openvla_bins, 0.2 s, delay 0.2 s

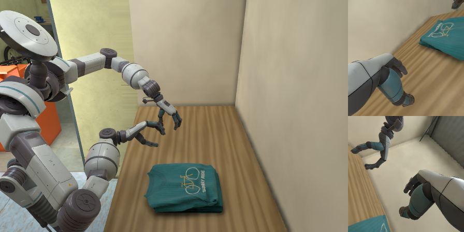R -81 115 1372, 86 48 20, 46 -88 13, 48, tips 21 24 153, 30 92 155, 6 93 155. L -32 59 1648, 1 88 48, -94 -16 30, 72, tips 21 -12 153, 30 -104 155, 6 -104 155. Base. Camera 994, -1 -88 -48

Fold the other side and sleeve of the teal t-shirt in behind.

118 140 131 150 132 151 103 128 128 128 128 128 128 128 128 128 128 128 128 128 128 128 155 128 128 128 128 128 128 128 128 128 128 128 128
